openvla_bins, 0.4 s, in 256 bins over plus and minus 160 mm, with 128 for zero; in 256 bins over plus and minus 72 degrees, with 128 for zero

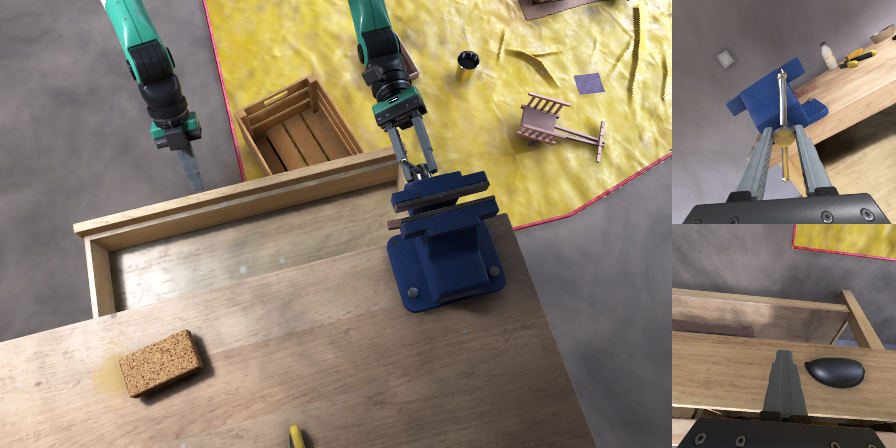R -270 -79 1043, 16 78 61, 97 -25 6, 0. L 138 -88 875, 25 91 -31, -86 36 36, 29. Base. Camera 1010, -2 -32 -95

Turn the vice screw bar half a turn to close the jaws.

128 128 128 128 128 128 0 128 128 128 128 128 128 0 128 128 128
